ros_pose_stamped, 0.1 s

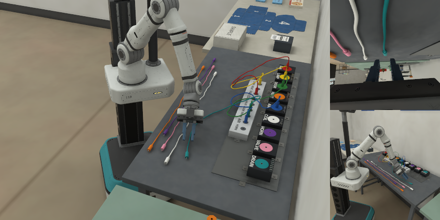R 622 131 51, 75 -31 -58, 38 92 0, 24. Base. Camera 1651 -252 994, -78 21 -59, 26 96 0
pose: {position: {x: 0.6215, y: 0.1313, z: 0.0511}, orientation: {x: 0.174, y: 0.873, z: -0.091, w: 0.447}}
gripper: {position: 0.0238}
base: {forward: 0.0000, left: 0.0000, turn_left: 0.000}

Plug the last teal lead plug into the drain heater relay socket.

pose: {position: {x: 0.6396, y: 0.1238, z: 0.0427}, orientation: {x: 0.171, y: 0.873, z: -0.089, w: 0.447}}
gripper: {position: 0.0201}
